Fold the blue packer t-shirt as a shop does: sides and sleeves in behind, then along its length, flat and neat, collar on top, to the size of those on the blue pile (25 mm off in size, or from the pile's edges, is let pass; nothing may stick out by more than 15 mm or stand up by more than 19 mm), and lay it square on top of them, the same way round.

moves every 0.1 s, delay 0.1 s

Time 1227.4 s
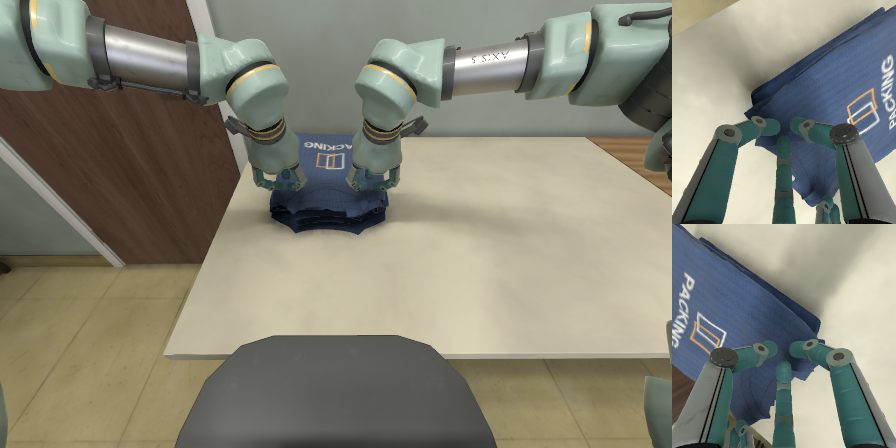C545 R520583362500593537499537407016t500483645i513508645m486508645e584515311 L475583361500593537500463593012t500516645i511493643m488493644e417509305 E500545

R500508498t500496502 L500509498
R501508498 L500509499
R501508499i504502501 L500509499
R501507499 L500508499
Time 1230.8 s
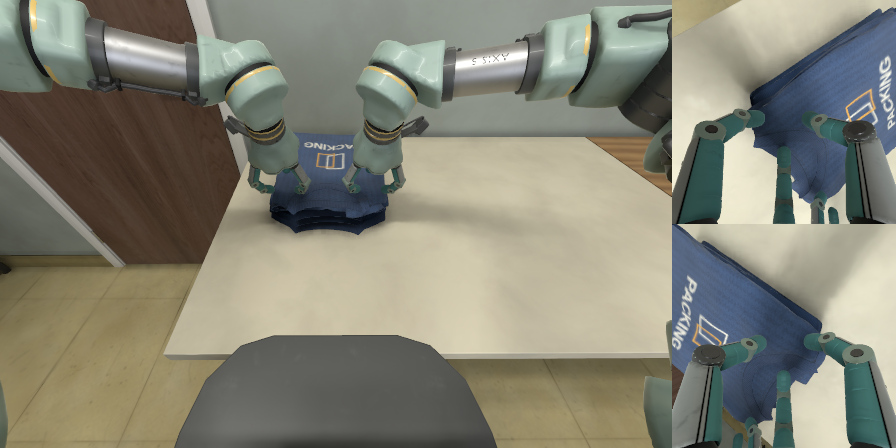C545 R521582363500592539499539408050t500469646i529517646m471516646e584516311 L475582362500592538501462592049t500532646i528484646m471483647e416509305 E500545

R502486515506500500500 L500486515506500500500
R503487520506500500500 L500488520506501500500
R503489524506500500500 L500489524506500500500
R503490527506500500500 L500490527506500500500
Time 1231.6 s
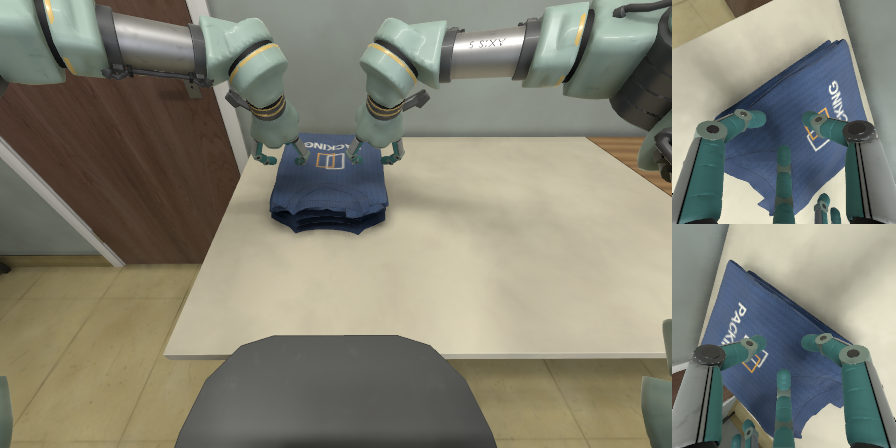C545 R523574381500585552499552415047t500469646i527516647m473515647e581516312 L474574380501586552501448586047t500532646i528484646m473484647e420510307 E500545

R502496525507500500500 L500495526507500500500
R502496524507500500500 L500496524507500500500
R502496523507500500500 L500496523507500500500
R502497522507500500500 L500497522507500500500
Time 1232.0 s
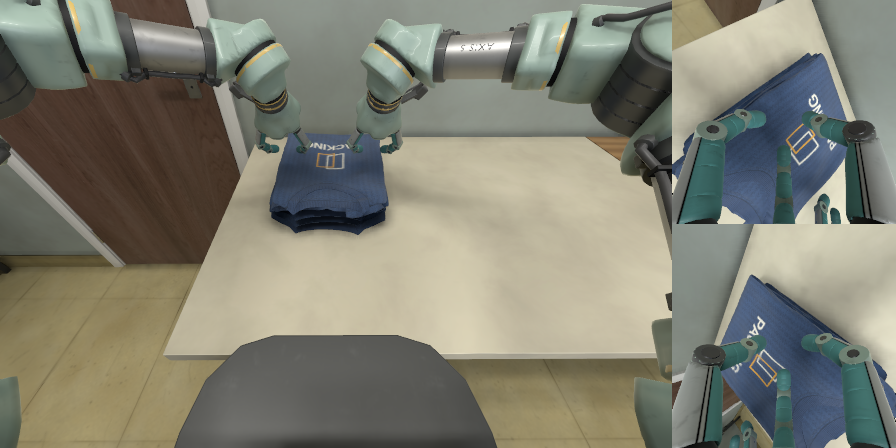C545 R523573391500581559499559419047t500469646i527516647m473515647e579518314 L474573390500581559501441581047t500532646i528484646m473484647e422512309 E500545

R501498522507500500500 L500497522507500500500
R501498522507500500500 L500497522507500500500
R501497523507500500500 L500498522507500500500e510509508
R501498522507500500500 L500498522507500500500
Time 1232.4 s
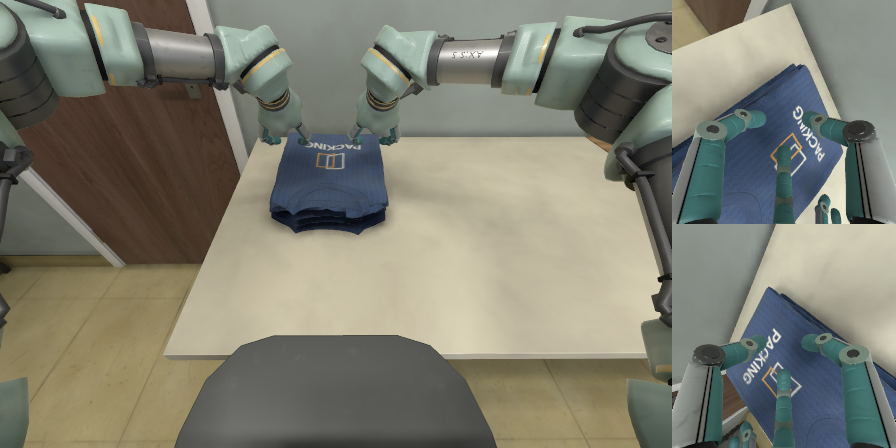C545 R524573398500577564499564423047t500469646i527516647m473515647e578520315 L474573397500577564501436577047t500532646i528484646m473484647e424515310 E500545

R501498522507500500500 L500498522508500500500
R501498520507500500500 L500498521507500500500
R501498518507500500500 L500499519506500500500
R501498515506500500500 L500498516505500500500
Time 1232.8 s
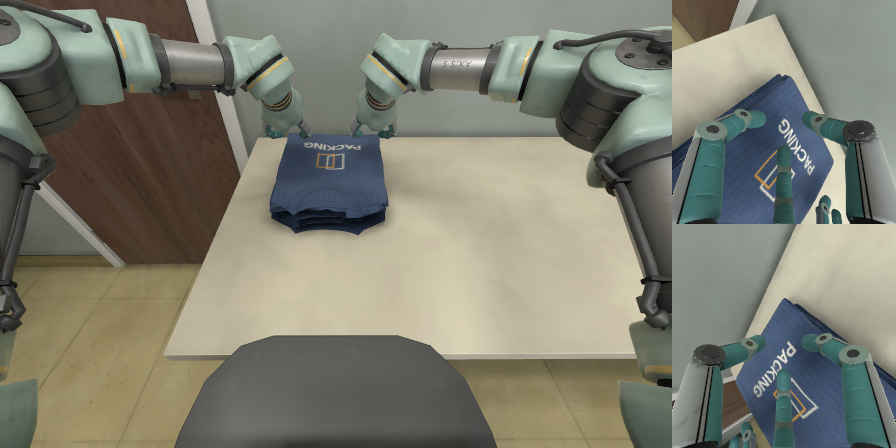C545 R524573406500571570499570429047t500469646i527516647m473515647e576523317 L474573406500571570501430571047t500532646i528484646m473484647e426517313 E500545

R501498513505500500500 L500498512505500500500
R500499510 L500498509
R500499507502500500500 L500499506503500500500
L500499504
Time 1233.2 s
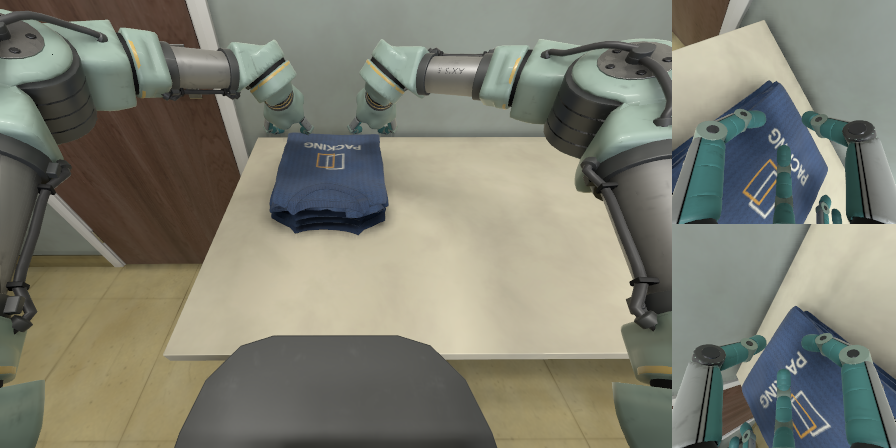C545 R524572411500567574499574433047t500469646i527516647m473515647e574526318 L474572411500568574501426568047t500532646i528484646m473484647e428520314 E500545

L500499501
hold
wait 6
R500498500501500500500t500491500i507504500m493505500 L501498500t500509500i507496501m492496500
R500498501i508505500m492505500 L501499502501500500500
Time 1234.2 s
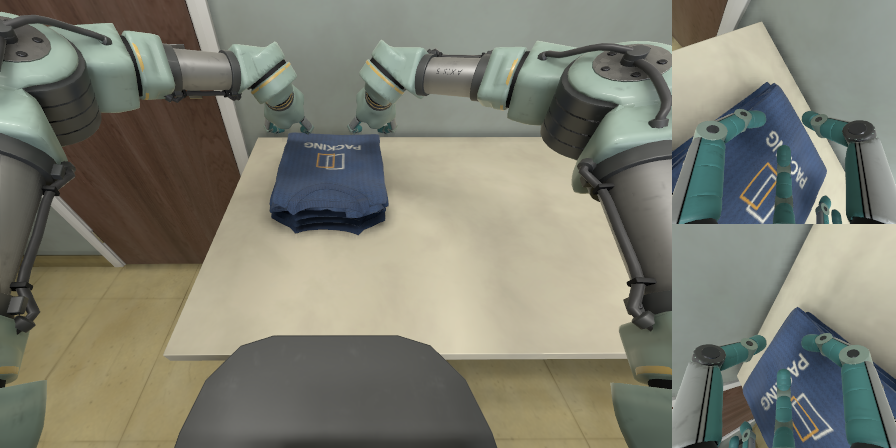C545 R524572412500567574499574433047t500469646i527516647m473515647e574526318 L474572412500567575501426567047t500532646i528484646m473484647e428521314 E500545

R499499503502500500500 L502499504
R498499505 L502500506502500500500i503498500m497498500
R497500507503500500500 L503499508502500500500
R497500508503501500500 L503500510503500500500
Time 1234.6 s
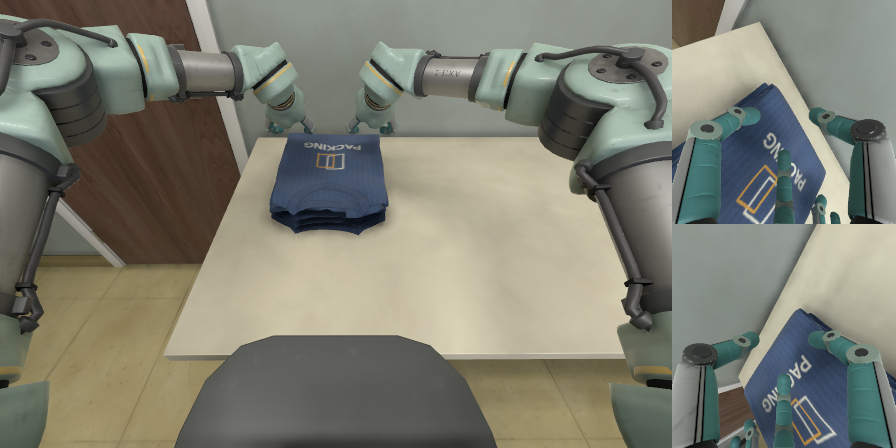C545 R524572414500566576499576434065t500460646i535520647m465520647e572527319 L475572414500566575501425566064t500541646i534480647m465480647e430522315 E500545

R497502509504500499500 L504500511503500500500
R497503510504500499500 L504502512504500500500
R498503511504500500500 L504503513504500500500
R498504510504500500500 L504504513504500500500
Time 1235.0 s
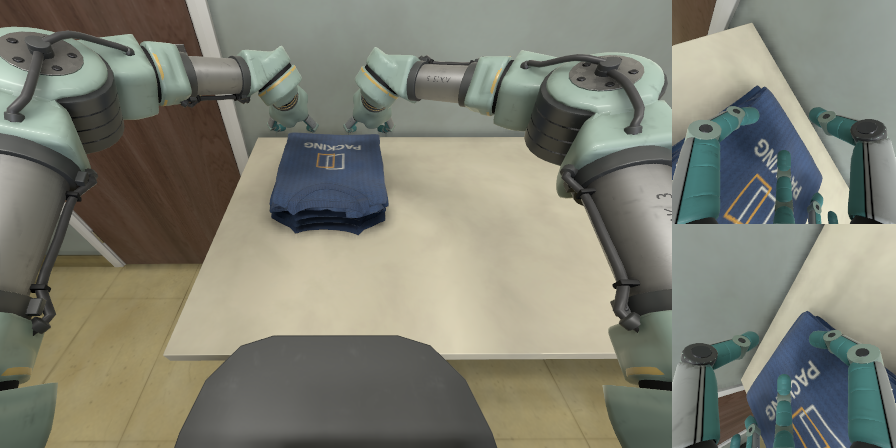C545 R523573418501562578500578438065t500460646i535520647m465520647e570530320 L476573418500563578501422563065t500541646i535480647m465480647e433525317 E500545

R497505510504500500500 L503504513504500499500
R497506510505500500500 L503505511505500499500
R498506510505500500500 L503505511505500500500
R498507509505500500500 L503506510505500500500
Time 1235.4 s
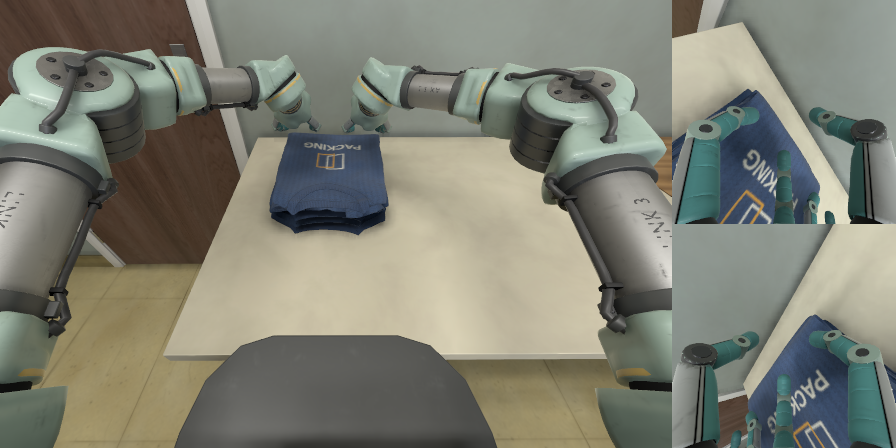C545 R522575422501559581499581441065t500460646i535520647m465520647e568533321 L477575423501559580500420559065t500541646i535480647m465480647e435529319 E500545

R498508508504500500500 L503507509504500500500
R498508507504500500500 L502508508504501500500
R499509507503500500500 L502509508503500500500
R500511506 L501509508503500500500
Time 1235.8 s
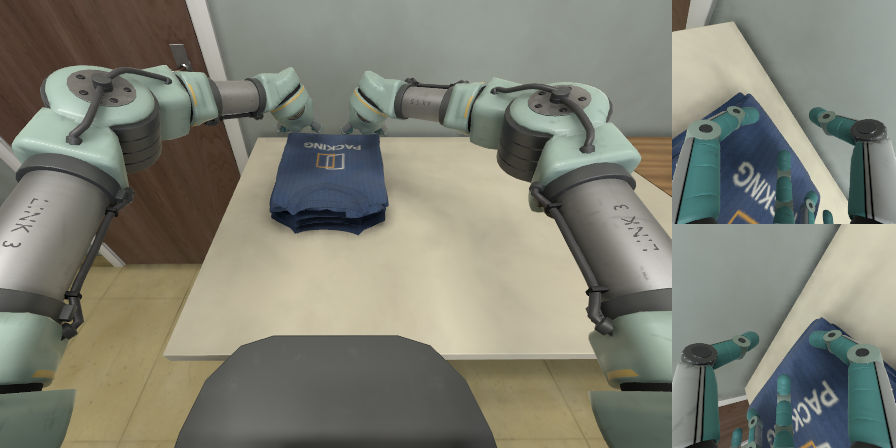C545 R521579426501554584500584446065t500460646i535520647m465520647e565538322 L478578428501555584501416555065t500541646i535480647m465480647e438534320 E500545

R500512506 L501512506
R500514505501500500500 L501513505
R499512505 L501514504
R499510505 L500512504
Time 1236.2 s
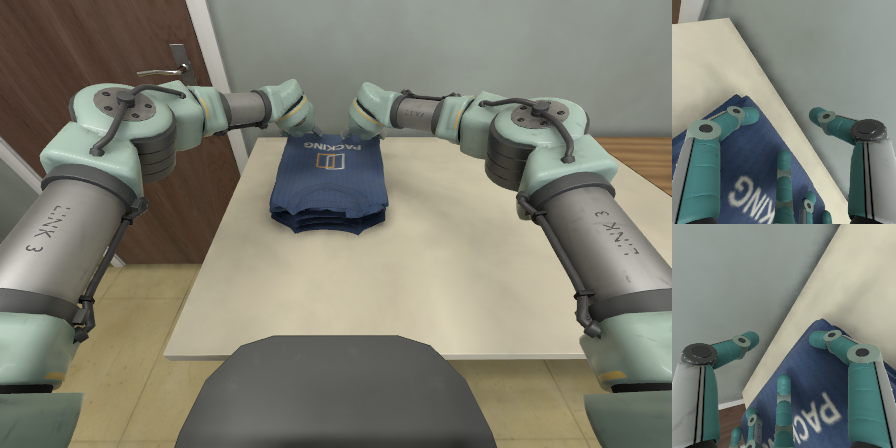C545 R521583428501553585500585447065t500460646i535520647m465520647e563541323 L478582430501553585500415553065t500541646i535480647m465480647e440538321 E500545

R499507505 L500509503
R499505504 L499507503
R499504503 L500505502
R499503502 L500504501
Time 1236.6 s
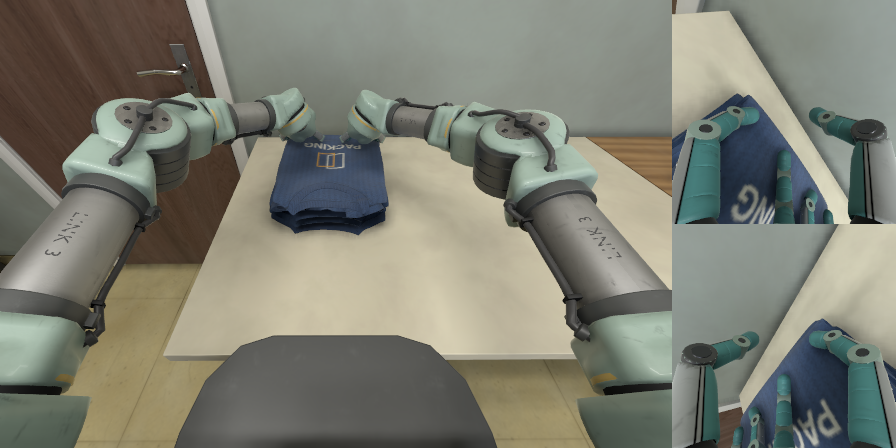C545 R520586431501553585499585447065t500460646i535520647m465520647e561545323 L478586432501553585500415553065t500541646i535480647m465480647e443542322 E500545

hold
L500501499
hold
hold
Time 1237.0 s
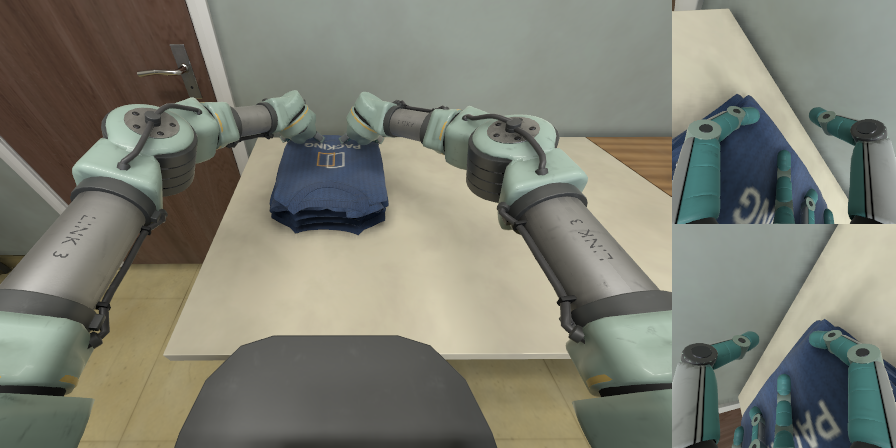C545 R520587432501553585500585447065t500460646i535520647m465520647e559546323 L478588433501553585501415553064t500541646i535480647m465480647e444543322 E500545

Li501499500
Ri499500499
hold
hold
hold
Lm499499500
Ri500500501
Li501498500
hold
hold
hold
Li500498500
Rm499501500 Lm499498500
Ri501500500
hold
Ri501501500 Li501498501
Ri500501500
Lm499499500
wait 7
Li500499500
Rm500500501 Lm499499501
hold
Li501499500
hold
hold
Rm500500499
hold
Lm499499500
hold
hold
Li501498500
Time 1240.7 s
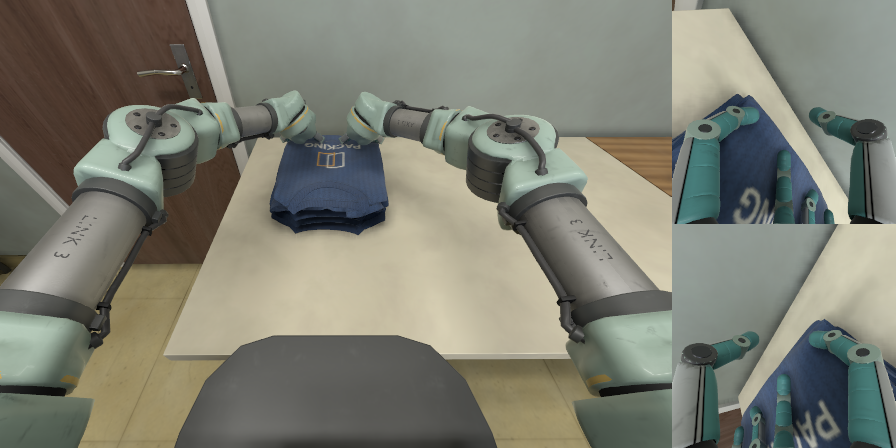C545 R520587432501553585500585447065t500460646i535521647m465521647e559546324 L478588433501553585501415553065t500541646i535480646m465480646e444543322 E500545

hold
Rm499501500
hold
hold
Ri499501500m500501501
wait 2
Lm499499499
Li500498501
hold
R500500499i500499500
Ri500499500
R500501498m500500499 L500500498m499499501
R500501498
Ri500501500
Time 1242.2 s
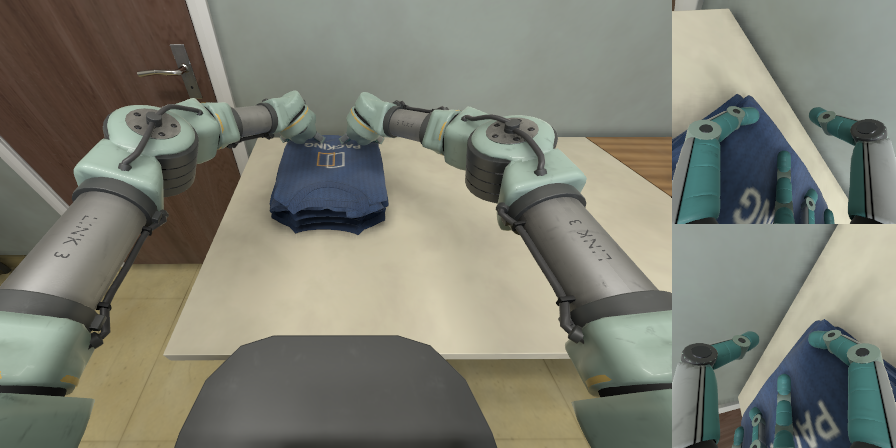C545 R520588432501553585500585447065t500460646i535520647m465520647e559546324 L478588433501553585501415553065t500541646i535480647m465480646e444543323 E500545

Lm499499501
R500500499
hold
Li501498500
Ri500502500m499501501
Rm499502501
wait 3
R500496498 L500496498
R500491498i500502501 L500492498
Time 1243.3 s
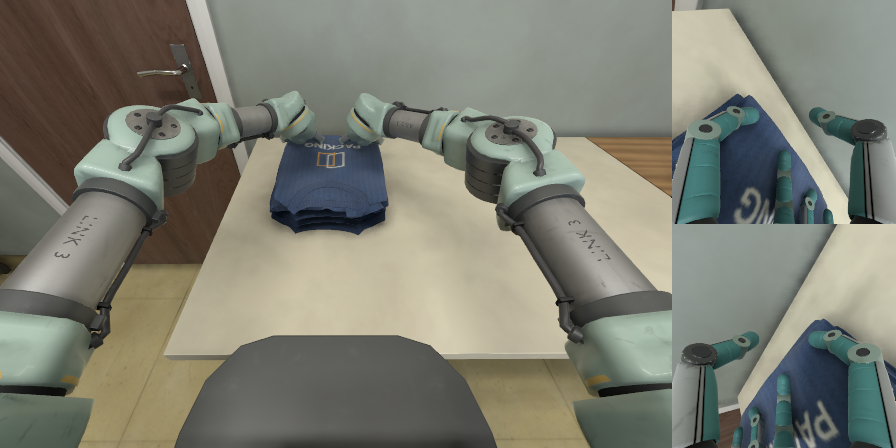C545 R520588432501553585500585447065t500460646i535520646m465520647e559547324 L478588434501553585501415553065t500541646i535480647m465480647e444543323 E500545

R500485498 L500484498i501499500
R500479497 L500479497
R501476496499500500500m499500500 L500476495499500500500m500500499
R501476494498500500500i500499499m500499499 L499477493498500500500i500501499
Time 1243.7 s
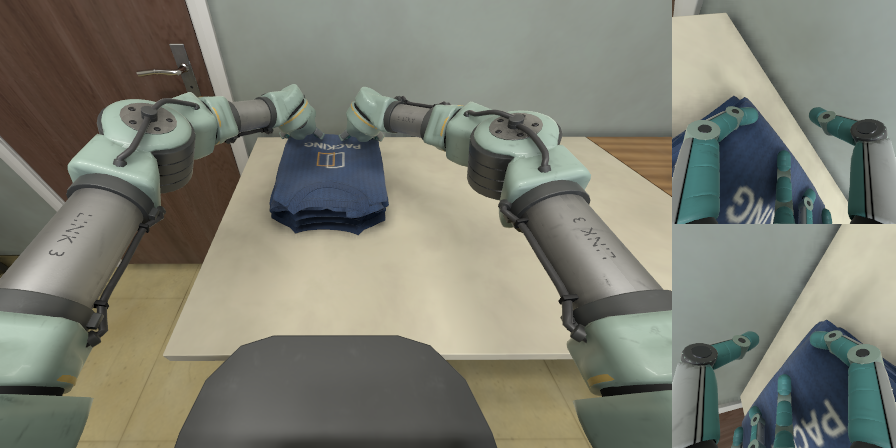C545 R520584431501553585500585447066t500460646i535522647m465521647e559544323 L478584433501553585501415553066t500541646i536479647m464479647e444541322 E500545

R501479493496500500500 L499478492497500500500i500501500m501501500
R501480491495500500500m501499500 L499481490495500500500
R501482488494500500500 L499482488494500500500
R502482486494500500500 L498484485494500500500
